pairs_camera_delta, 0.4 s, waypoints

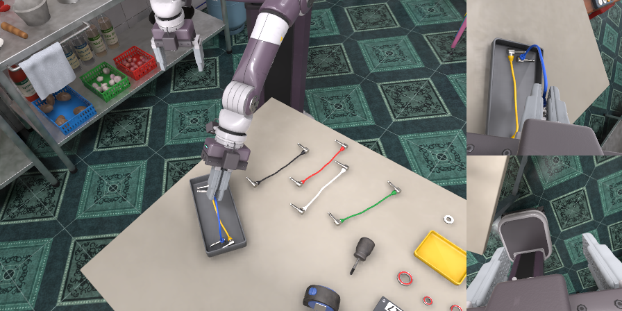R -138 -246 978, 9 60 79, -98 -6 17, 94. L -42 87 830, -26 93 27, -91 -14 -38, 9. Camera 832, -9 -60 -79

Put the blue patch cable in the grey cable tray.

R: position x=+0 y=+0 z=+0 rotation rx=-0.1 ry=+0.0 rz=+0.0 | L: position x=-17 y=-16 z=+77 rotation rx=+7.2 ry=+1.0 rz=-0.1 grip=-9
